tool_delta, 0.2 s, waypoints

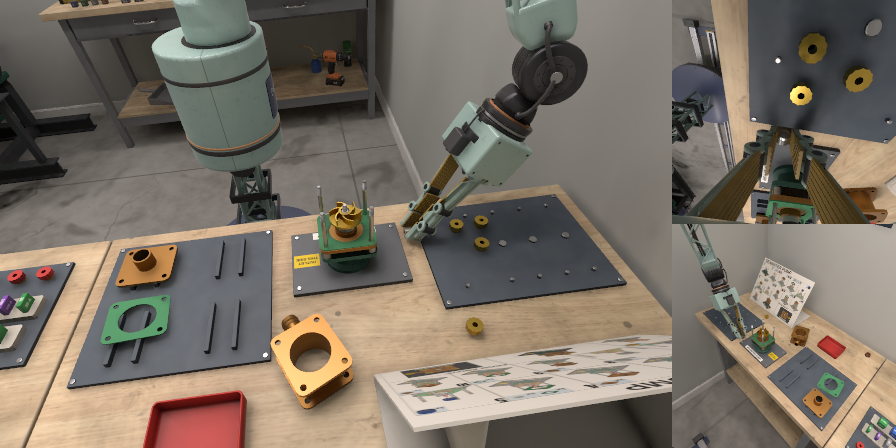R 124 541 524, -51 86 -8, 15 0 -99, 23. Camera 563, -5 71 70, 100 7 0

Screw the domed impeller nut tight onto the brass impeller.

R493500488500500499490
